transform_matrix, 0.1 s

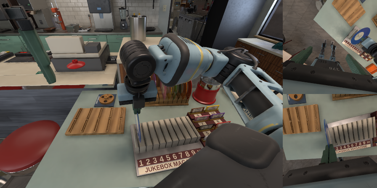R 415 -193 242, 18 -8 -98, -37 -93 0, 1. L 362 48 466, 0 0 -100, 0 -100 0, 110. Base. Head -32 38. Camera 149 -46 555, 67 -42 -62, -53 -85 0
right matrix: 0.909 -0.375 0.184 0.415 -0.367 -0.927 -0.077 -0.193 0.200 0.003 -0.980 0.242; gripper: 0.001
left matrix: 1.000 0.000 0.003 0.362 0.000 -1.000 0.000 0.048 0.003 0.000 -1.000 0.466; gripper: 0.110
base: 0.000 0.000 0.000
head: -0.560 0.667

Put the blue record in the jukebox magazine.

right matrix: 0.908 -0.376 0.184 0.416 -0.368 -0.927 -0.077 -0.193 0.200 0.002 -0.980 0.230; gripper: 0.000
